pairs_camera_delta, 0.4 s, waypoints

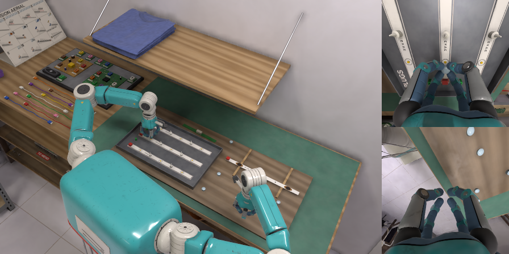R 206 324 1328, -3 70 71, 96 23 -18, 15, tips 0 -14 123, 14 0 123, 0 14 123, -14 0 123. L -196 38 1700, -3 70 71, 23 70 -68, 12, tips 0 13 122, 12 0 122, 0 -13 122, -13 0 122. Base. Camera 2116, 3 -70 -71

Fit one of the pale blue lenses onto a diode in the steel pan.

R: position x=+0 y=+0 z=+0 grip=+1 thumb thumb_x=+0 thumb_y=+0 thumb_z=+0 index index_x=+0 index_y=+0 index_z=+0 middle middle_x=+0 middle_y=+0 middle_z=+0 ring ring_x=+0 ring_y=+0 ring_z=+0 | L: position x=+1 y=+14 z=+14 rotation rx=+0.1 ry=+0.1 rz=+0.0 grip=-12 thumb thumb_x=+0 thumb_y=+0 thumb_z=+0 index index_x=-1 index_y=+0 index_z=+0 middle middle_x=+0 middle_y=+1 middle_z=+0 ring ring_x=+1 ring_y=+0 ring_z=+0 | base forward=+0 left=+0 turn_left=+0.0
